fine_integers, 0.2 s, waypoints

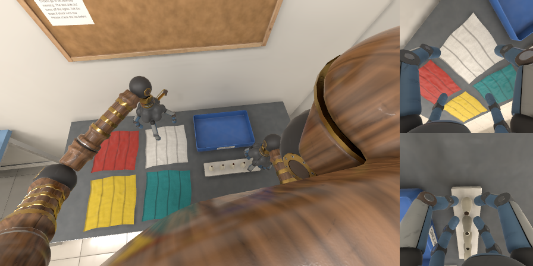R 197 -441 889, 0 0 -100, -39 92 0, 54, tips 0 -37 179, 37 0 179, 0 37 179, -37 -1 179. L 585 -35 1059, 0 0 -100, -29 -96 0, 154, tips 0 90 179, 84 0 179, 0 -84 179, -84 0 179. Base. Head -28 64. Camera 89 -30 1861, 39 -20 -90, -46 -89 0
19681,-44107,88915,-6200,30775,-54,5425,0,-3683,17877,3657,1,17911,12,3702,17874,-3684,-54,17877,58500,-3523,105919,-31055,4593,80,15387,0,8985,17919,8359,0,17908,1,-8362,17907,-8365,0,17906,0,0,0,-4804,11189

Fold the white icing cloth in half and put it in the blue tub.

19655,-44068,92379,-6287,30800,9,5415,0,-3738,17857,3746,0,17891,13,3715,17869,-3698,-54,17873,58567,-2380,105190,-30091,9005,-38,12342,0,7542,17918,6486,0,17906,1,-6488,17905,-6489,0,17904,0,0,0,-4804,11189
